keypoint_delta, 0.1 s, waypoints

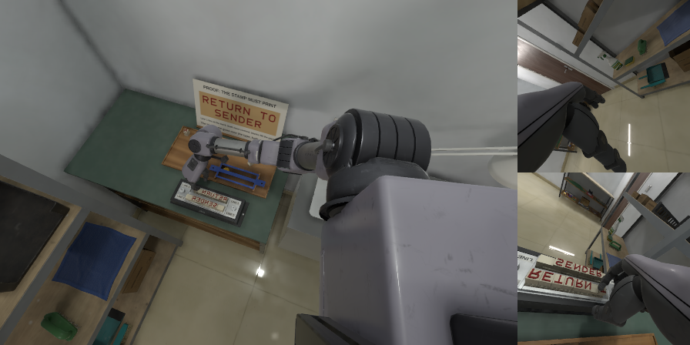R -232 876 346, -1 100 -3, -67 -3 -74, 16, tips 15 25 124, 22 68 125, 5 44 72, -11 40 64, -27 38 58. L -150 818 -324, -3 94 -34, 96 12 25, 96, tips 15 12 123, 26 -105 124, 5 -106 125, -16 -106 122, -40 -102 103. Base. Head -83 66. Camera 1751, 0 91 41, 100 0 0

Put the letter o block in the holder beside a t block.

R571503547496500491495500506t499500500i500500500m500500502r500499501l500500501 L501501500t500500500r500500500 B500500500 E502500
